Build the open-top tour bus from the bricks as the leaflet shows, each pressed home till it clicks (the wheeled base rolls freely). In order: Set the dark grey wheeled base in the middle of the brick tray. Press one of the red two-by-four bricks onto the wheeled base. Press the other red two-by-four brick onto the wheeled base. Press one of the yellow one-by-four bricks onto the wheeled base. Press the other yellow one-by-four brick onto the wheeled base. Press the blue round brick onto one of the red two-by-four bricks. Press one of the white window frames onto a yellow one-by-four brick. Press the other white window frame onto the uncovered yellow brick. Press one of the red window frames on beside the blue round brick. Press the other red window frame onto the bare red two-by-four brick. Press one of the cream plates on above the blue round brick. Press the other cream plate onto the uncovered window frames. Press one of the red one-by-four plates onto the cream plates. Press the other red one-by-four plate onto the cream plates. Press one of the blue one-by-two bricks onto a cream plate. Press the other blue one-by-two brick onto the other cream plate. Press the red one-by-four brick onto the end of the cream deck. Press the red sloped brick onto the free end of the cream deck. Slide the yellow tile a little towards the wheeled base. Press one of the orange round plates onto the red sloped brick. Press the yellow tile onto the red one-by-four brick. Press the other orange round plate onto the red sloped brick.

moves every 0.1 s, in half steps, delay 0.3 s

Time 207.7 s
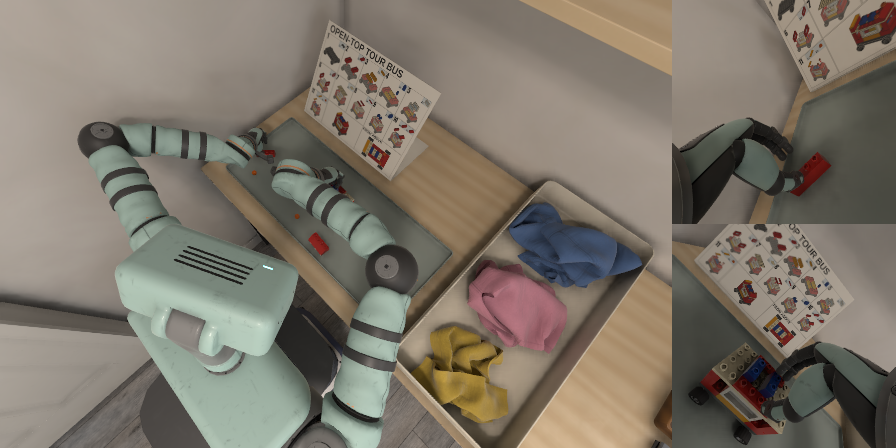C567 R487686350501600499574500568038t513514605i520564605m505565606e519632278 L431708404500598520497520402025t513479604i520442605m505442605e368632351

hold
R501498498 L499500497
R498502499 L501514498
R498504499 L500526500
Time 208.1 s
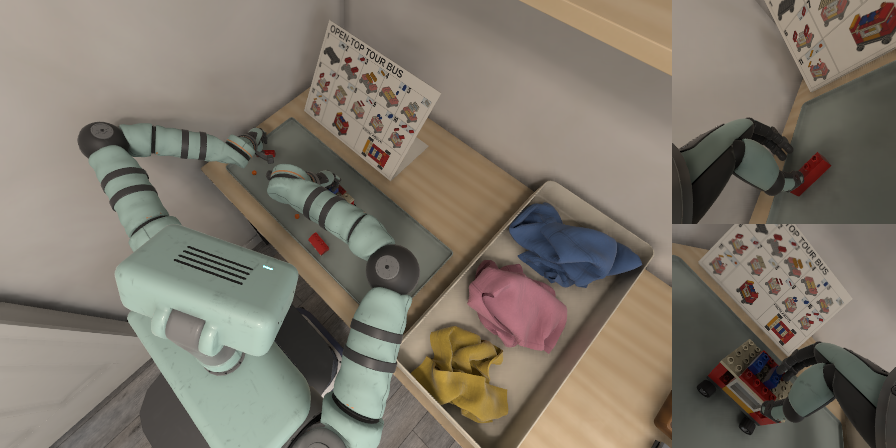C567 R485686348501600500574499568038t513514605i520565605m505565606e519630278 L431708404500598520497520402025t513479604i520442605m505442605e368633351

R498506499 L498526499
R499508497 L499520497
R502508496
R502508496
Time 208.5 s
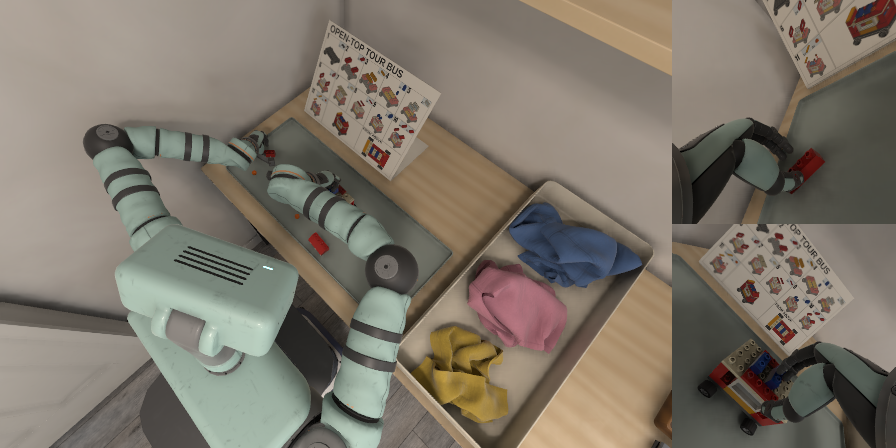C567 R485687348501600500574500568038t513514605i520565605m505565606e518631278 L431712404500598520497520402025t513479604i520442605m505442605e368636352

R501506498m500501500 L501496498
R499504497 L501498498
R499504497499500502500i501500500
hold
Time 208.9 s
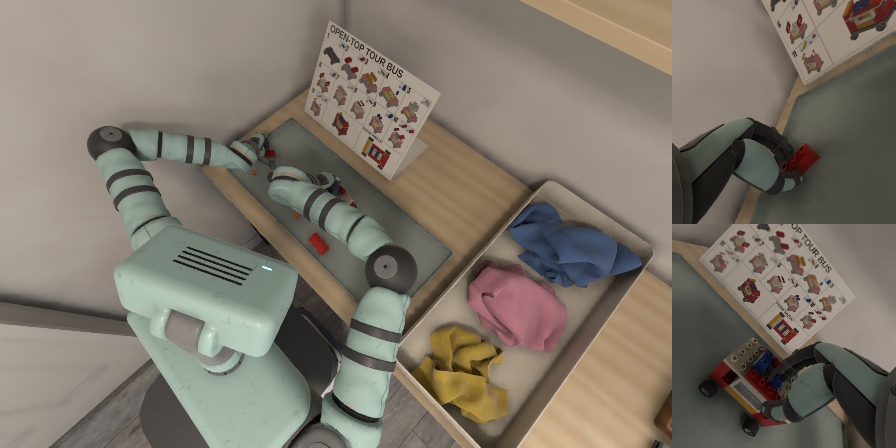C567 R485689349501600500574499568038t513514605i520565605m505564605e519632278 L431715404500598520497520402025t513479604i520442605m505442605e369638353

hold
hold
R500498496 L500498500489502499500t500498500m500502500
R500492496 L499498502478502499500t500495500i500504500m500505500
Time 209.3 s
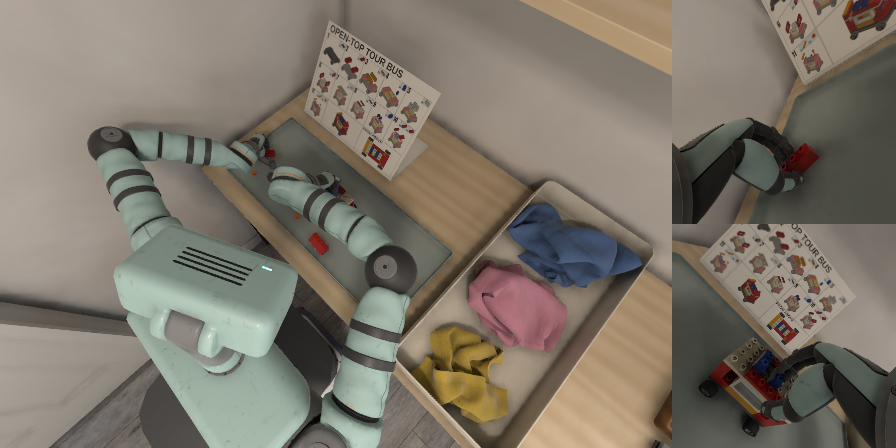C567 R485689349501600501574499568038t513514605i520565605m506564605e518632279 L431715404500598520497520402025t513479604i520442605m505442605e369638353

R501486498 L498498504476500500500
R499480497 L501498503476500500500t500496500m500505500
R500478496i499500500 L501496498485500500500t500497500i500504500m500505500
R501476494 Lt500497500i500504500m500505500
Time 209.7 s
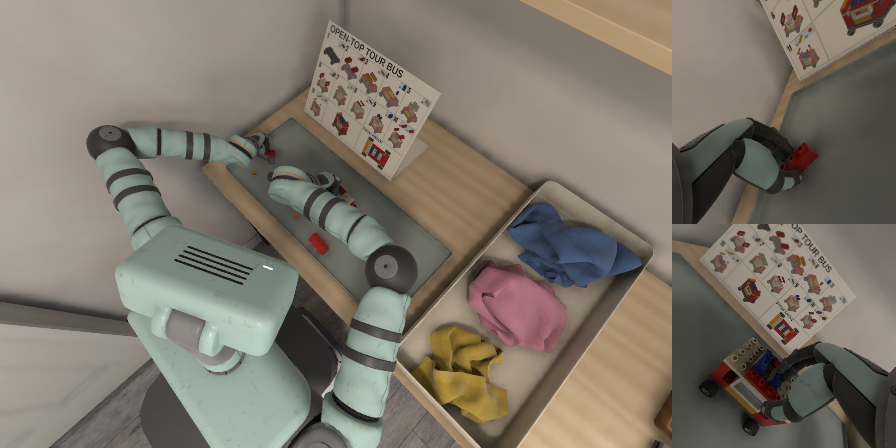C567 R485688349500600500574500568039t513514605i521565605m506565605e519632278 L431715404501600509496509400020t513476604i520444605m505445605e369637353

R505464489500498500500 Lt500501500i500504500m500501500
R511452481500496500500 L501496498m500499499
R527444460502492501500 Lt500493498m500504498
R544442439500490500500 Lt501485495i499503498m500507497
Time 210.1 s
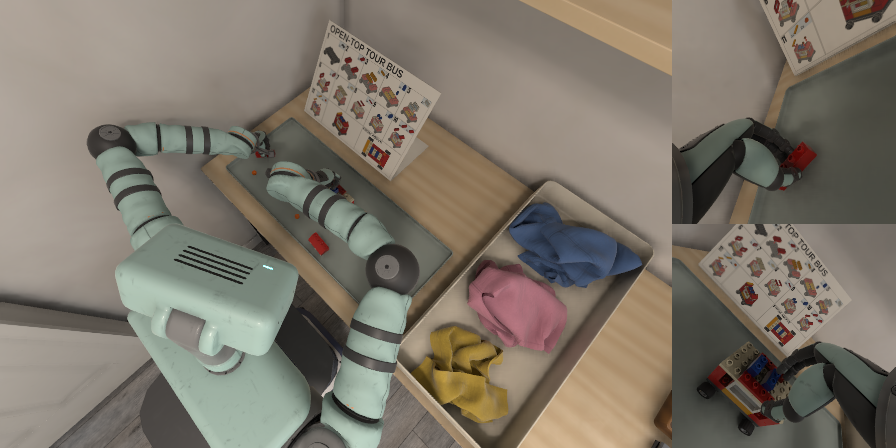C567 R485684348500600500573500568039t513514605i520565605m505565605e519630278 L431715404501600500496500400013t513474605i520448605m505449606e369637353

R554450426500490500500 L500492496t502480494i499506498m499509497
R557460420500492500500 L500488496t502482494
R558470417497492501500 L506488492t501484495i499507498
R558474417497492501500 L512490484i498508497m500510496
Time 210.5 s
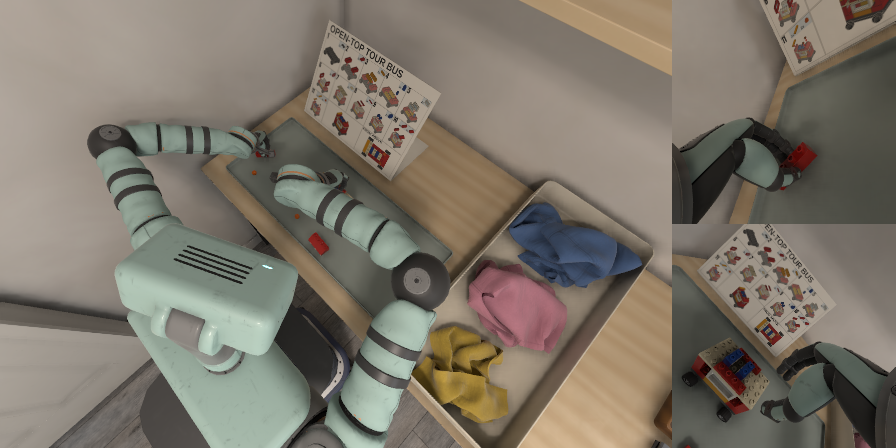C567 R490674341500600501570499572039t513514605i520565605m505565605e528622271 L431716404501600500496500400012t513474604i520449605m506450605e369637353

R559480415498490499500 L516492481
R561484416498490499500 L516496479
R561488416498492499500 L516500479
R560492413498492499500e557516405 L514502480
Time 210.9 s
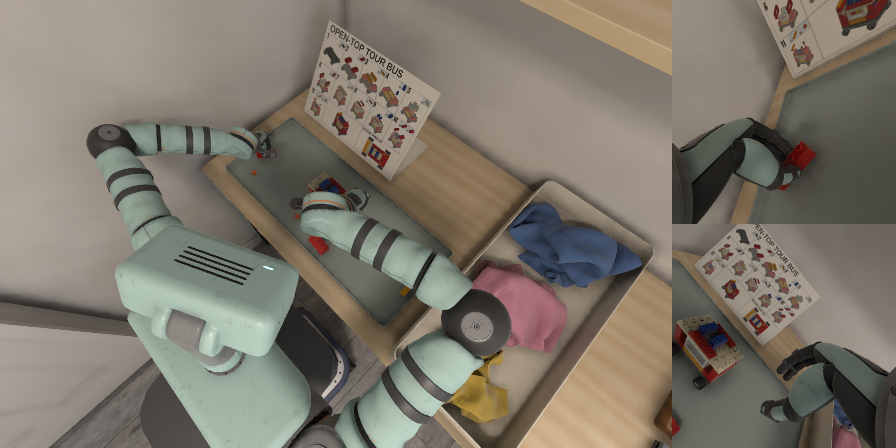C567 R504666321500600501564499577038t513514605i520565605m505565605e545616256 L433714402501600500496500400011t513472604i520449605m505450605e369636353

R560494413497490501500e553528399 L508504488
R562496414497490501500 L503504495
R562498414498492499500
R562500414498492499500
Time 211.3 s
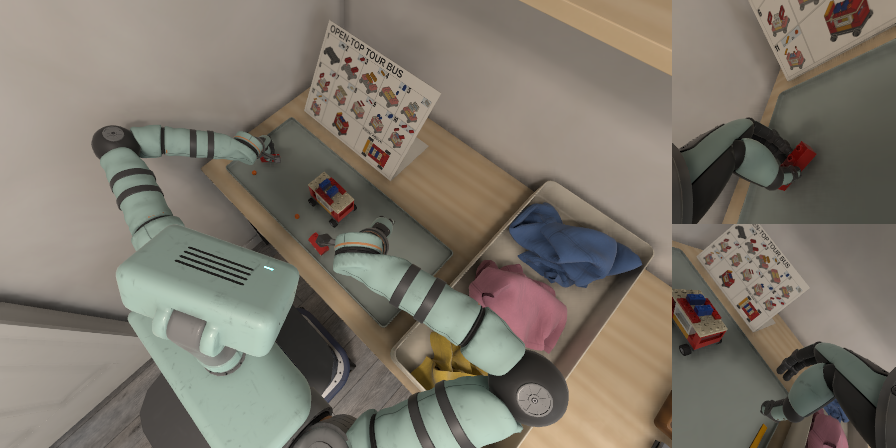C567 R518664303500600501558499581038t513514605i520565605m505565605e558617235 L437715399501600500496500400011t513473604i519449605m505450605e370639354

R561502416498490499500
R562506414498490499500
R559508415498492499500
R559510415497492501500
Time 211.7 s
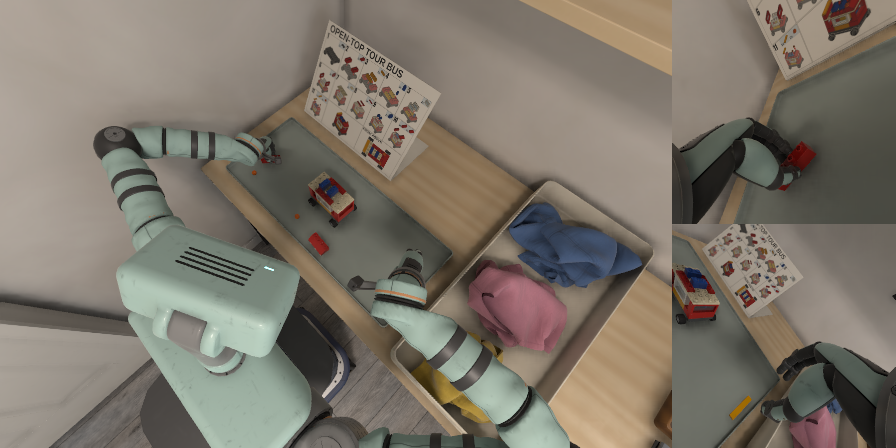C567 R531664285500600501552499585038t513514605i520565605m505565605e565622209 L437715398501600500496500400011t513473604i519449605m505450605e370640354

R560512418499490502500
R560514418500490500500
R558520417499490497500
R557524419498490499500
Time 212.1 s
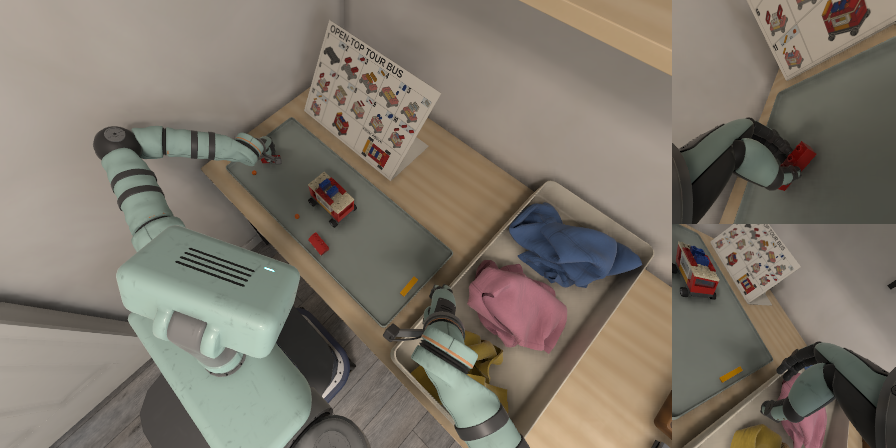C567 R543666268500600500547500588038t513514605i520565605m505565605e560626178 L437715398501600500496500400011t513473604i519449605m505450605e370640354

R556530422498492499500
R554538426498490499500e446492460
R547546436500490500500e465502475 Lt500484494i500506498
R538552447501490498500
